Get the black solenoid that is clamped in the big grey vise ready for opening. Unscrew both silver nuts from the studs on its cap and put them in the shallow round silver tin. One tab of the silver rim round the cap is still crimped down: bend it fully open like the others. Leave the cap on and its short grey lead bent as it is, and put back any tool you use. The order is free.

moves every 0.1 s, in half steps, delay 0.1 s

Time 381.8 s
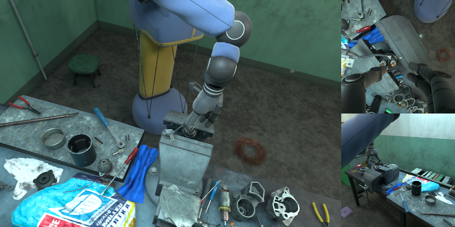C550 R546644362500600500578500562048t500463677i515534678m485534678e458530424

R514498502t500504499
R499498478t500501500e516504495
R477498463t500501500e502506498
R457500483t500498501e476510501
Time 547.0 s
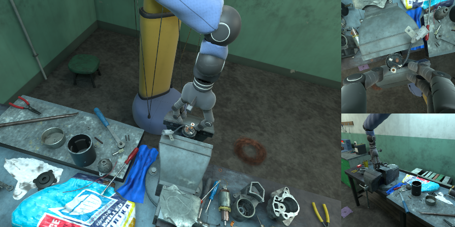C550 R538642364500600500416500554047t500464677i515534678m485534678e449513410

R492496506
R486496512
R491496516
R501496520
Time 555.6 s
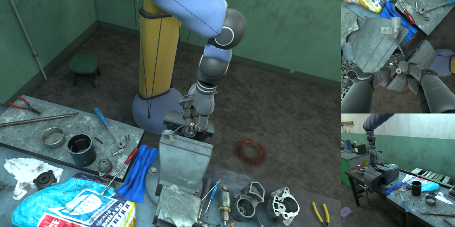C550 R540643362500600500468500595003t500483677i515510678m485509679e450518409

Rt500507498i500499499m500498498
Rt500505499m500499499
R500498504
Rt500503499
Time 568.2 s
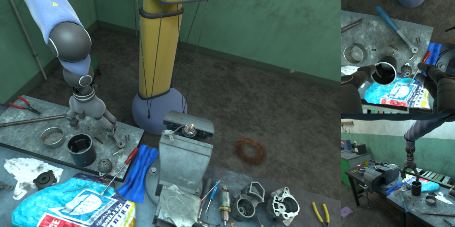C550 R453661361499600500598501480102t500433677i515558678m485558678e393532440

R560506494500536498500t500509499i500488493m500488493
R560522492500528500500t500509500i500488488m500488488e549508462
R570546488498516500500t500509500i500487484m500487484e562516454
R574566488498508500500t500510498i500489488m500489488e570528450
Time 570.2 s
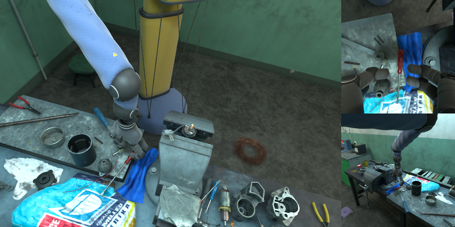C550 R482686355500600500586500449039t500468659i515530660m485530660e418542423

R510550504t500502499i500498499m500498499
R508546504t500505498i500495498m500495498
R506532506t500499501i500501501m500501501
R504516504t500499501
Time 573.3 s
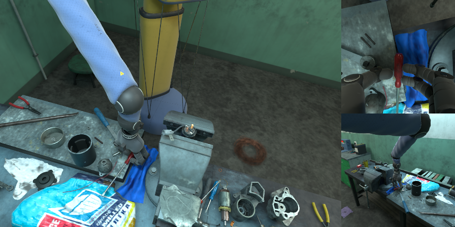C550 R484700356500600501586500449018t500477658i515518660m485518660e424549420

Rt500504500i500495500m500495500
Rt500499500i500495500m500500499
Rt500505497i500496498m500495497
Rt500512492i500492494m500490494
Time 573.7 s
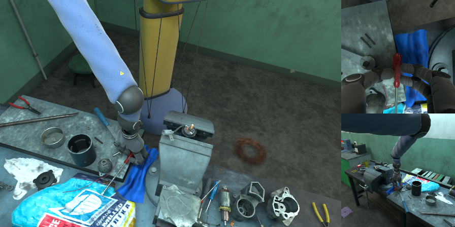C550 R484700356500600500586500449012t500480659i515514661m485515661e424549420

Rt500518489i500488492m500486492
Rm500487493
R500498502t500519490i500486493m500485493
Rt500519489
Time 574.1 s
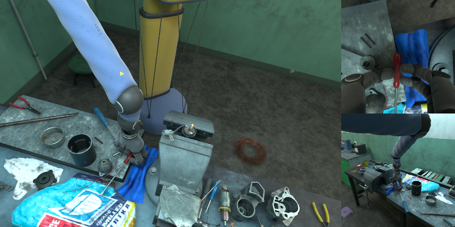C550 R484700356500600500586500449011t500480658i515513659m485514660e424549420

hold
hold
hold
hold
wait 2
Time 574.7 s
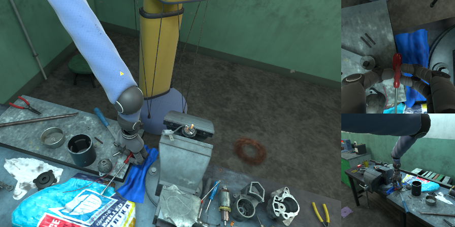C550 R484700356500600500586500449010t500481659i515514660m485514661e424549420

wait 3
R500496502
Re496522506
Re490534512
Re492536512
Re496534510
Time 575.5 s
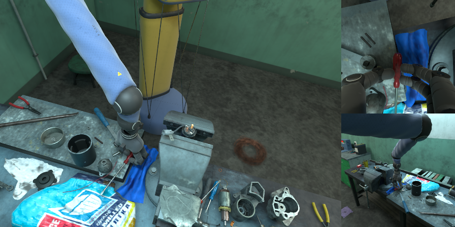C550 R484700356500600500586500449010t500481659i515514660m485514661e422552422

Re498532508
Re496532510
Re496532510
Re498534510
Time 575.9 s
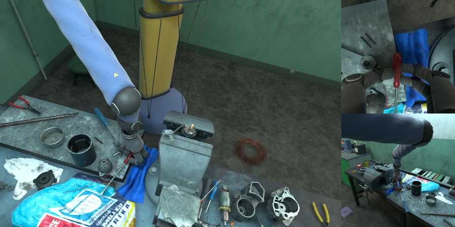C550 R484700356500600500586500449010t500481659i515514660m485514661e420558424

Re500534510
Re500532510
Re500532510
Re500536512
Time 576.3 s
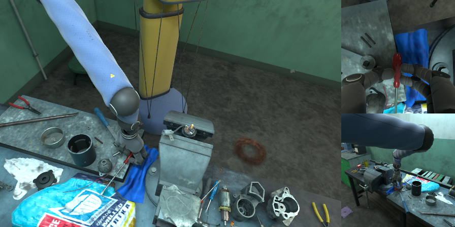C550 R484700356500600500586500449010t500481659i515514660m485514661e418564427

Re502534510
Re504532508
Re504532510
Re506536510
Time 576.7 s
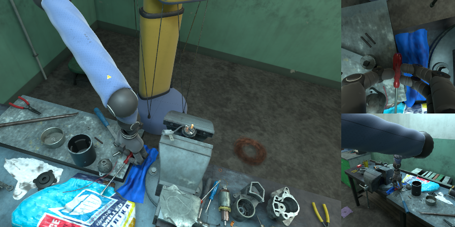C550 R484700356500600500586500449010t500481659i515514660m485514661e417570429

Re504534512
R502494504
R500490504
R502482502
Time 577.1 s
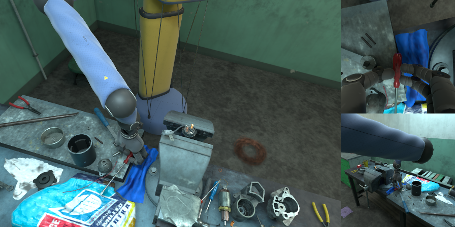C550 R484700356500600500586500449010t500481659i515514660m485514661e417576432

R502472502
R500458502
R500440504
R500428504498502498500
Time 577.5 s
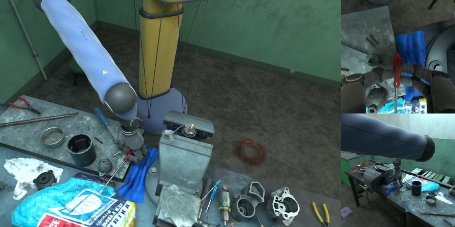C550 R484694356500600500586500449010t500481659i515514660m485514661e415573432

R496422506498508494500
R494424510496514488500
R494426510493520482500
R492428510493526478500
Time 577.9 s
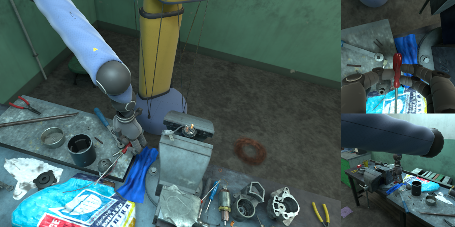C550 R484678357506600497582493443010t500481659i515514660m485514661e407566435

R492422510493528476500
R492418512491526474500
R492416512491526474500
R492416512491528474500
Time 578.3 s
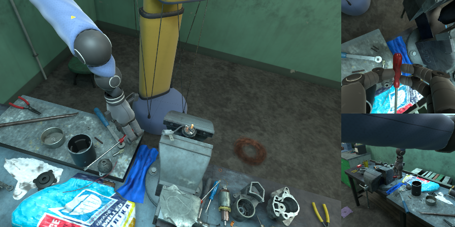C550 R482662358522597487566476429010t500481659i515514660m485514661e392557445

R494416514491528474500
R496414514491526474500
R502416512491526474500
R510422512491526474500
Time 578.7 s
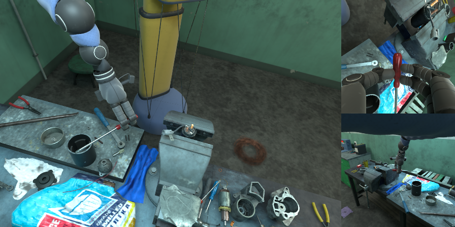C550 R481644360535590475544461419010t500481659i515514660m485514661e378543457

R514434512491526474500
R518442513491528474500
R522448513491528474500
R524452511489526476500
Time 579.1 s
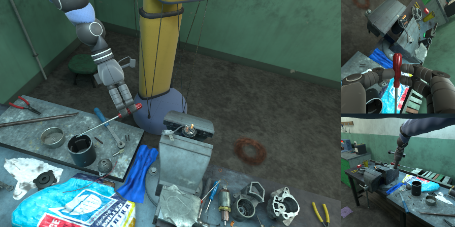C550 R485630362544581461518449416010t500481659i515514660m485514661e371531466

R526454511489526476500
R530454511491528474500
R534452513491528474500
R534452513489526476500
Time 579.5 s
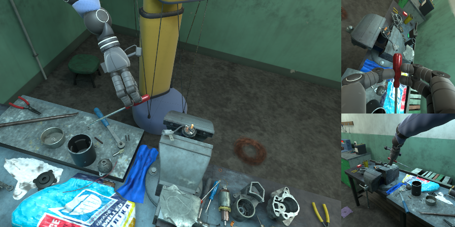C550 R490621363547570446491443418010t500481659i515514660m485514661e367524472

R534452513489526476500
R534454513489528476500
R534454513489528476500
R536454511491526476500
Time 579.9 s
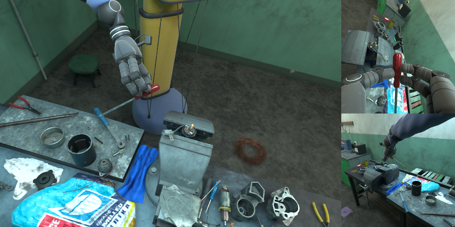C550 R497610365546557431465441428010t500481659i515514660m485514661e366522473

R536454511491526476500
R534458511489528476500
R530464511489528476500
R528470509489526476500
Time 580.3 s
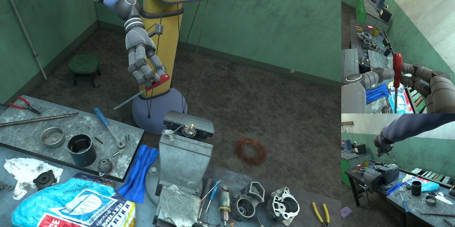C550 R504601366539544419440445441010t500481659i515514660m485514661e368526471

R528472509489526476500
R532472509489528478500
R538470509489528478500
R540474507491526478500
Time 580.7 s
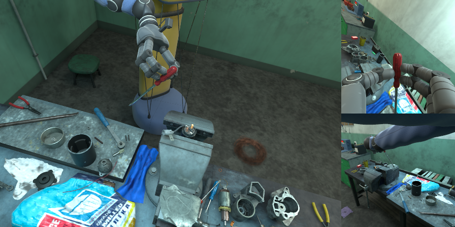C550 R510595367529532410421454459010t500481659i515514660m485514661e372536464

R534480507493520484500
R528484507492514490500
R524486505492512490500
R522486505492514490500
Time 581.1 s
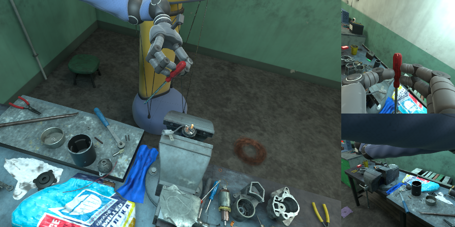C550 R517592368520526405412463471010t500481659i515514660m485514661e381554456

R520488503492512492500
R518492501494510494500
R516492501494510496500
R520492505494508496500e566602490
